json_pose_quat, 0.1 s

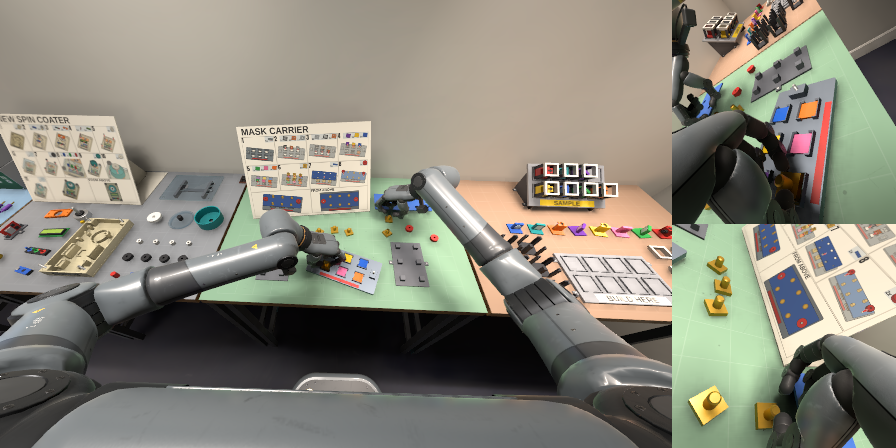R 645 -172 29, 0 0 -100, 56 83 0, 9, tips 18 29 108, 25 64 109, 6 44 75, -13 40 67. L 448 38 23, 1 0 -100, -33 95 0, 8, tips 17 -29 108, 25 -63 109, 6 -43 70, -13 -40 62. Base. Camera 126 2 618, 62 2 -78, 3 -100 0
{"right": {"position": [0.645, -0.172, 0.029], "rotation": [0.002, 0.294, 0.956, 0.000], "gripper": 0.009, "thumb": [0.018, 0.029, 0.108], "index": [0.025, 0.064, 0.109], "middle": [0.006, 0.044, 0.075], "ring": [-0.013, 0.040, 0.067]}, "left": {"position": [0.448, 0.038, 0.023], "rotation": [0.003, -0.165, 0.986, 0.000], "gripper": 0.008, "thumb": [0.017, -0.029, 0.108], "index": [0.025, -0.063, 0.109], "middle": [0.006, -0.043, 0.070], "ring": [-0.013, -0.040, 0.062]}, "base": [0.000, 0.000, 0.000]}

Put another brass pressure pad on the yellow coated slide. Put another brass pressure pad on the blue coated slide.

{"left": {"position": [0.448, 0.038, 0.034], "middle": [0.006, -0.044, 0.073], "ring": [-0.013, -0.040, 0.067]}}
